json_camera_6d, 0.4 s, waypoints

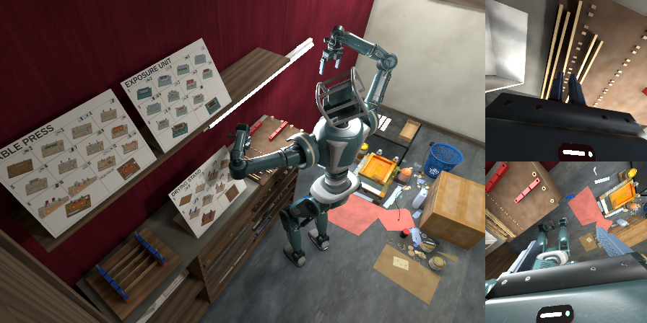R 496 -531 1729, 1 67 74, 84 -41 35, 110. L 1 -38 1816, 1 67 74, 54 -63 56, 12. Base. Camera 1430, -1 -67 -74
{"right": {"position": [0.496, -0.531, 1.729], "rotation": [-0.538, -0.621, 0.570, 0.843, -0.405, 0.354], "gripper": 0.110}, "left": {"position": [0.001, -0.038, 1.816], "rotation": [-0.841, -0.393, 0.372, 0.541, -0.626, 0.562], "gripper": 0.012}, "base": [0.000, 0.000, 0.000]}

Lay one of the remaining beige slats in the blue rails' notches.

{"right": {"position": [0.496, -0.531, 1.729], "rotation": [-0.538, -0.621, 0.570, 0.843, -0.405, 0.354], "gripper": 0.110}, "left": {"position": [0.001, 0.016, 1.876], "rotation": [-0.841, -0.393, 0.371, 0.541, -0.626, 0.562], "gripper": 0.012}, "base": [0.000, 0.000, 0.000]}
